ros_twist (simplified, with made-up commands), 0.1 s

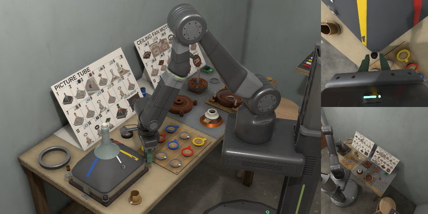R 450 141 67, -1 0 -100, 48 -88 0, 29. Base. Camera 152 1361 1198, 16 -80 -58, -98 -20 0

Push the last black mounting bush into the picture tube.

twist: {linear: {x: 0.043, y: -0.179, z: 0.114}, angular: {x: -0.01, y: 0.00, z: -0.55}}
gripper: {position: 0.029}
cmd_vel: {linear: {x: 0.000, y: 0.000}, angular: {z: 0.00}}
